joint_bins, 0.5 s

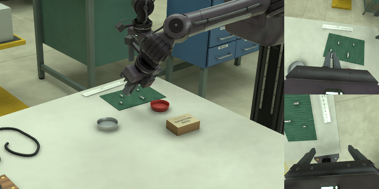R joints 115 33 -116 101 -74 18 156, 489 -151 56, 0 0 -100, 0 -100 0, 110. L joints 105 16 -127 60 -28 45 76, 663 19 59, 6 -57 -82, -99 -11 0, 6. Torso joints 661. Camera 1421 1093 670, -54 -72 -43, -80 59 2

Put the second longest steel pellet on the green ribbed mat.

128 128 128 128 128 128 128 255 124 126 127 136 133 131 113 0 128
